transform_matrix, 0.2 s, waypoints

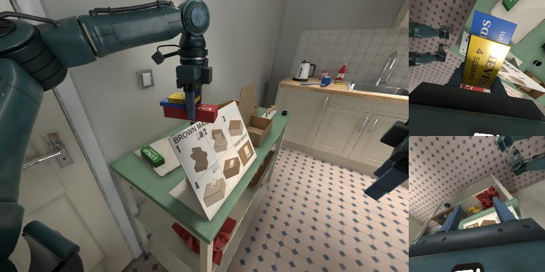R 451 -196 271, 7 13 -99, -87 49 0, 70. L 494 222 340, 0 1 -100, 99 13 1, 49. Base. Camera 113 35 508, 79 33 -51, 38 -92 0
right matrix: -0.486 -0.871 0.071 0.451 -0.861 0.492 0.130 -0.196 -0.148 0.002 -0.989 0.271; gripper: 0.070
left matrix: -0.127 0.992 0.005 0.494 0.992 0.127 0.007 0.222 0.007 0.006 -1.000 0.340; gripper: 0.049
base: 0.000 0.000 0.000

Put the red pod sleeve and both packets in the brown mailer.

left matrix: -0.127 0.992 0.005 0.494 0.992 0.127 0.008 0.221 0.007 0.006 -1.000 0.340; gripper: 0.041
base: 0.002 -0.008 0.017
